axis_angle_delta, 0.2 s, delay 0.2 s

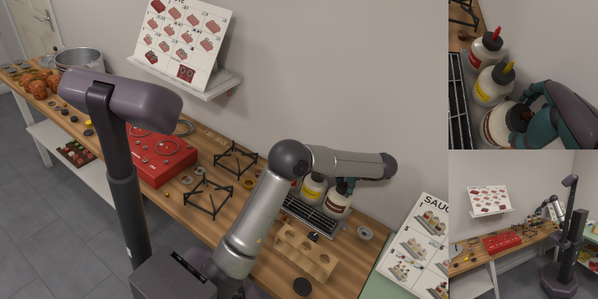R 631 -100 139, 0 -2 -100, 74 67 -1, 58, tips 15 10 124, 24 83 125, 6 83 126, -10 40 65, -21 40 59. Base. Camera -252 -216 942, 61 46 -65, 63 -77 5

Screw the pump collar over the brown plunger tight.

position: -0.1 -0.2 0.0; rotation: 0.03 0.00 1.00 46.6; gripper: 5.1; thumb: 0.0 0.5 0.0; index: 0.0 -0.5 0.0; middle: 0.0 -0.5 0.0; ring: 0.0 0.0 0.1; little: 0.0 -0.1 0.1
base: 0.0 0.0 0.0
